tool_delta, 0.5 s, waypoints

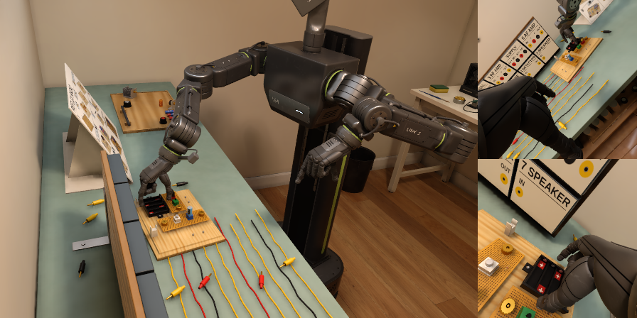R -180 632 885, 6 99 -12, -88 0 -47, 43, tips 12 1 104, 12 77 106, 5 36 60, -9 34 52, -18 33 46. L 230 498 829, 0 100 0, 97 0 23, 60, tips 13 11 103, 13 -88 104, 5 -36 62, -9 -33 56, -18 -33 51. Base. Camera 679, 4 48 88, 100 -8 0

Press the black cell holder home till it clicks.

R502499499500498500499t501500500i500499500m500500502r500500503l500500503 L500500500500500500501t501499500i500499500m500500501r500500500l500500500 B500500500
